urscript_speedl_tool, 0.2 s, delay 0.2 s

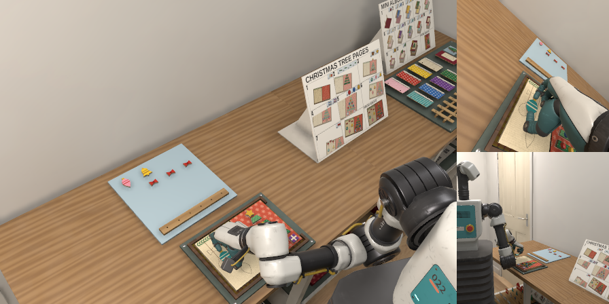R 78 959 576, 0 100 0, -66 -1 75, 18, tips 17 23 107, 17 68 108, 6 45 64, -10 43 57, -22 42 51. Base. Camera 1008, 6 71 70, 100 -9 0

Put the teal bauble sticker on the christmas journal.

speedl(in_tool([-0.001, 0.000, 0.014, 0.00, 0.00, 0.00]), a=5)
rq_move(247)
set_thumb([0.000, 0.000, 0.000])
set_index([0.000, 0.000, 0.000])
set_middle([0.000, 0.000, 0.000])
set_ring([0.000, 0.000, 0.000])
set_little([0.000, 0.000, 0.000])
set_base([0.000, 0.000, 0.00])
